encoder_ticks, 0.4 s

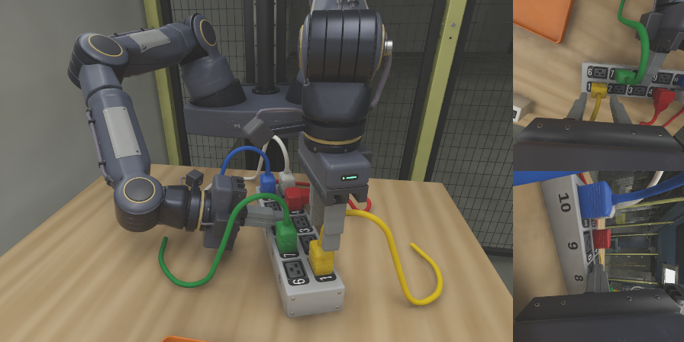R joints 19 85 33 54 19 67 -28, 577 23 56, -17 95 -26, -5 25 97, 0. L joints -19 77 -29 29 9 80 109, 673 73 111, -1 0 -100, -98 -17 1, 43. Torso joints 579. Camera 1026 -1 380, -89 -3 -46, -2 100 -2
2266,3011,2428,2664,2264,2810,1733,0,1827,2927,1713,2376,2152,2963,3291,43,579

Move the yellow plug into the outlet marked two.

2260,3015,2412,2661,2247,2792,1734,0,1836,2953,1716,2392,2154,2918,3290,43,578
